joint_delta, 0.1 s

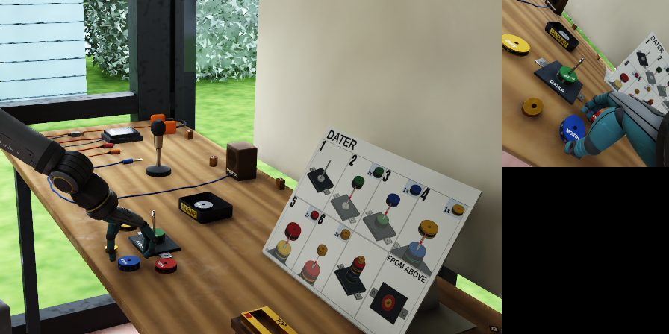R joints 59 -7 15 129 34 26 -48, 370 -226 829, 0 0 -100, 92 -38 0, 53, tips 13 6 105, 20 72 105, 5 72 105. Torso joints 370. Base. Camera -360 -1284 1459, 67 67 -33, 71 -70 4

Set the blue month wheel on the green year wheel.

R492516495514524474471491t500504500i500495500m500495500 B500500500
